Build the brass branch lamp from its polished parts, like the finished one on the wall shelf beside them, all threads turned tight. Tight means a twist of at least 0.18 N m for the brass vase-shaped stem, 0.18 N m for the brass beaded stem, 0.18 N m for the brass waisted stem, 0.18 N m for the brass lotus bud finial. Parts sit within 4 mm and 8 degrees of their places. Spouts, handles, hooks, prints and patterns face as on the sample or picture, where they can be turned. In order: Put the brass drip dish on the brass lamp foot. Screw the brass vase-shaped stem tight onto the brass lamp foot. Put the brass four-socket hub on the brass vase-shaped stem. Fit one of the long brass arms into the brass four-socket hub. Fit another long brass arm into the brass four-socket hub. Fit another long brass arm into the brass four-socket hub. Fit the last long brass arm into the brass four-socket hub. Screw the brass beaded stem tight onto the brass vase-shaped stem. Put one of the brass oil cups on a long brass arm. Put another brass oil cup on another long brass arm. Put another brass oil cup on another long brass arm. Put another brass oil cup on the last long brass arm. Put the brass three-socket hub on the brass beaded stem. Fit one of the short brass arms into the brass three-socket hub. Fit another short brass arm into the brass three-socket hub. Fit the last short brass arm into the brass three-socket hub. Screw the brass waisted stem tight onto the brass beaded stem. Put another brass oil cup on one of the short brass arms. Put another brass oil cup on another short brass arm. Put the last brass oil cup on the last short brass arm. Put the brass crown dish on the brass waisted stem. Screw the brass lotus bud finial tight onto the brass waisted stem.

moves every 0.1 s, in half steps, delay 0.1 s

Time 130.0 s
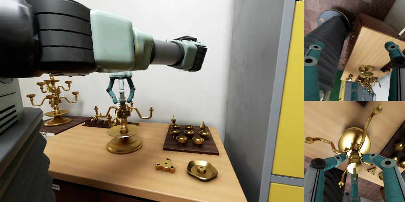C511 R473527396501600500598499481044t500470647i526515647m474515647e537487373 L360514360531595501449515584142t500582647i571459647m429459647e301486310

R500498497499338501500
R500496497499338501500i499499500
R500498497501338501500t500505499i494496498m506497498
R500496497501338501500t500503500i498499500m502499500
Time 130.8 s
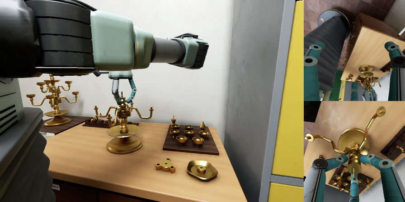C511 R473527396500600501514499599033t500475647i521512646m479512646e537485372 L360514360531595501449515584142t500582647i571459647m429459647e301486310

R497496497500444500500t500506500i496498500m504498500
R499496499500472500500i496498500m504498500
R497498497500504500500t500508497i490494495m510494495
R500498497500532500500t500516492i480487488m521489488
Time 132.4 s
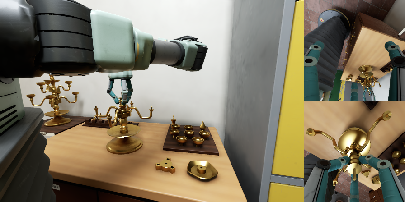C511 R473528396500600500598500479025t500480646i518510646m482511646e537486373 L360514360531595501449516584142t500582647i571459647m429459647e301486310

R499494496500662500500
R499496496500662500500
R499496496499662499500
R499496496499664499500
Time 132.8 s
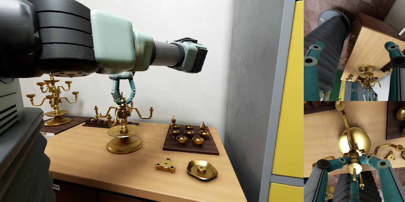C511 R473528396500600499551500414025t500480646i518510646m482511646e537488373 L360514360531595501449516584142t500582647i571459647m429459647e301486310

R499494496499664499500
R499494496501664499500
R497494494501662499500
R497494494501662499500
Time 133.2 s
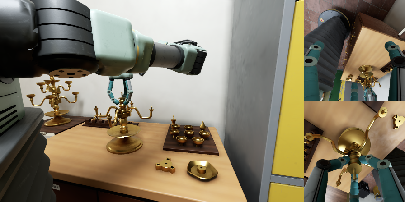C511 R473528396500600499470499405025t500480646i518510646m482511646e537490373 L360514360531595501449516584142t500582647i571459647m429459647e301486310

R499496496500662500500
R497496497500662500500
R497496497500662500500i475487485m522485486
R497494497500662500500
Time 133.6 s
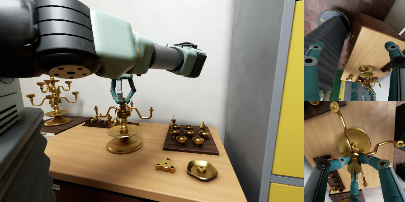C511 R473528396499600500409499458025t500480646i518510646m482510646e536491373 L360514360531595501449515584142t500582647i571459647m429459647e301486310

R497494497500656500500e493510507
R497496497500648500500
R497496497500622500500
R499494496500592500500
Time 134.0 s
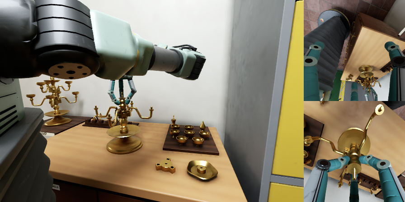C511 R473528396499600500406499535024t500480646i517510646m482510646e536493374 L360514360531595501449515584142t500582647i571459647m429459647e301487310

R499494496500556500500
R499494496500530500500
hold
hold
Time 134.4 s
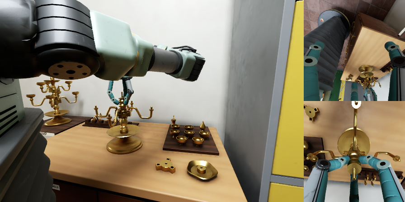C511 R473528396499600500422499563025t500480646i517510646m482510646e535494374 L360514360531595501449516584142t500582647i571459647m429459647e301486310

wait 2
Rt500515493i482490490m518489490
R499494496500496500500t500505498i493496497m506496497
R499494496500484500500t500499500i501500500m499500500
R499496496500464500500t500498500i502501500m498501500
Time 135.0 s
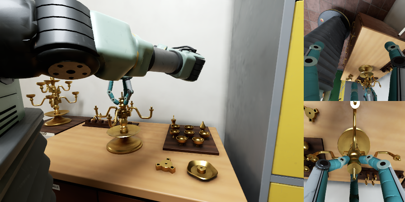C511 R473528396499600500423499563025t500479646i517510646m481510646e535494374 L360514360531595501449515584142t500582647i571459647m429459647e301486310

R500496497500430500500t500497500i503502500m498502500
R500498497500398500500t500497500i503502500m498502500
R500498497500370500500t500493500i507504500m495504500
R500498497500354500500t500495500
